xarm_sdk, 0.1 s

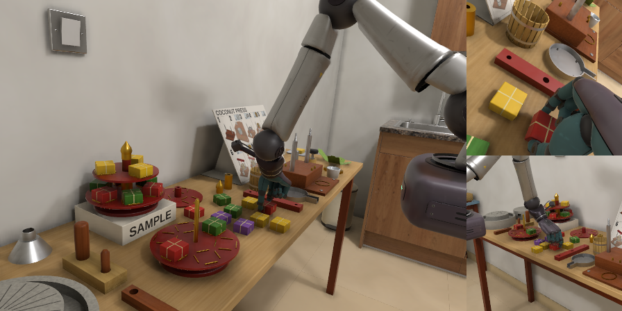R 505 -78 33, 14 0 -99, 1 -100 0, 22, tips 15 21 124, 15 72 125, 6 43 69, -10 40 61, -21 40 55. Base. Camera 136 725 395, 50 -83 -25, -84 -53 7
arm.set_servo_cartesian([504.7, -78.1, 32.9, -179.9, -8.1, 0.8])
arm.set_gripper_position(192)
arm.move_thumb(15.1, 21.2, 124.3)
arm.move_index(15.2, 72.3, 125.2)
arm.move_middle(6.4, 43.4, 69.0)
arm.move_ring(-9.7, 40.2, 61.0)
arm.move_little(-20.9, 40.2, 55.2)
base.move(0.0, 0.0, 0.0)

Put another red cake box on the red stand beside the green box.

arm.set_servo_cartesian([506.6, -70.4, 63.3, -180.0, -8.0, 7.3])
arm.set_gripper_position(60)
arm.move_thumb(16.2, 32.7, 122.3)
arm.move_index(16.4, 61.1, 123.2)
arm.move_middle(6.3, 43.4, 67.0)
arm.move_ring(-9.7, 40.2, 58.9)
arm.move_little(-20.8, 40.2, 53.7)
base.move(-0.1, 0.1, 0.0)
